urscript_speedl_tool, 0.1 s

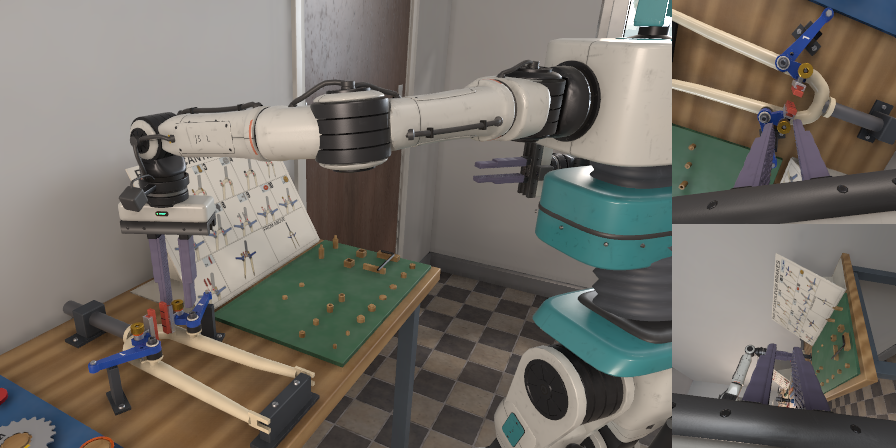R 338 315 1124, -97 0 -23, 0 100 0, 22. L -247 409 702, 0 100 0, -100 0 3, 26. Base. Camera 513, 0 37 93, 100 -1 0

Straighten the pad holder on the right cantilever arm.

speedl(in_tool([0.000, 0.000, 0.000, 0.00, 0.00, 0.00]), a=5) # right
rq_move(211) # right
speedl(in_tool([0.001, 0.000, -0.039, 0.00, 0.00, 0.00]), a=5) # left
rq_move(202) # left
set_base([0.000, 0.000, 0.00])
